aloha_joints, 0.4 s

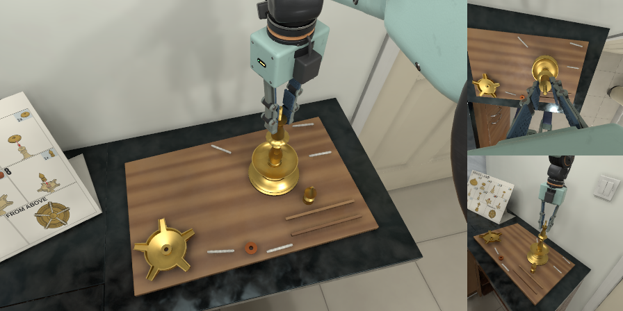R joints 0 27 0 85 0 67 153, 563 4 217, 1 0 -100, 46 -89 0, 26. Torso joints 338. Base. Camera 206 119 657, 55 -4 -83, -14 -99 -5
[-0.008, 0.472, -0.004, 1.487, 0.007, 1.176, 2.666, 0.19, 0.338, 0.000, 0.000, 0.000]

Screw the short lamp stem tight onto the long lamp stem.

[-0.010, 0.472, -0.006, 1.487, 0.008, 1.175, 2.678, 0.28, 0.338, 0.000, 0.000, 0.000]
